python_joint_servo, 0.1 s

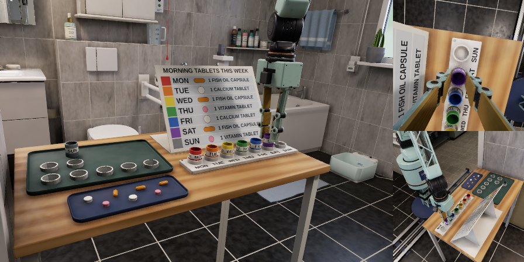R joints 27 46 104 0 30 -116, 720 -347 68, 0 0 -100, -100 1 0, 34. Torso joints 151. Camera 52 356 356, 81 -50 -30, -51 -86 6
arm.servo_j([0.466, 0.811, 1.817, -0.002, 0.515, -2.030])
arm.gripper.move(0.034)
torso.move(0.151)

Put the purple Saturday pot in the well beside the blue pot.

arm.servo_j([0.466, 0.820, 1.818, -0.002, 0.501, -2.029])
arm.gripper.move(0.026)
